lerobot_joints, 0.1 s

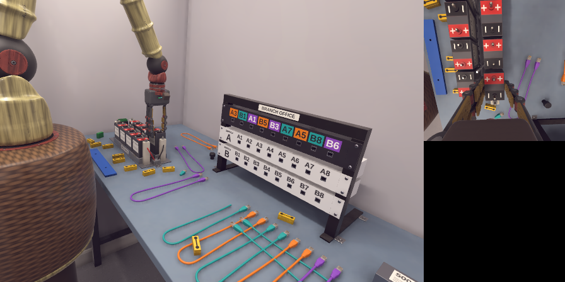R joints -7 13 33 103 0 30 -73, 520 60 120, 1 0 -100, 99 -17 1, 46. Torso joints 316. Base. Camera -89 -748 440, 73 60 -33, 65 -75 9
{"j1.pos": -6.9, "j2.pos": 13.4, "j3.pos": 32.9, "j4.pos": 103.4, "j5.pos": -0.3, "j6.pos": 29.8, "j7.pos": -73.2, "grip.pos": 35, "t1.pos": 316.4, "forward.pos": 0.0, "left.pos": 0.0, "turn_left.pos": 0.0}

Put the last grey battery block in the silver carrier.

{"j1.pos": -6.8, "j2.pos": 14.6, "j3.pos": 33.6, "j4.pos": 102.9, "j5.pos": -0.2, "j6.pos": 28.2, "j7.pos": -73.3, "grip.pos": 25, "t1.pos": 316.5, "forward.pos": -0.1, "left.pos": 0.0, "turn_left.pos": 0.0}
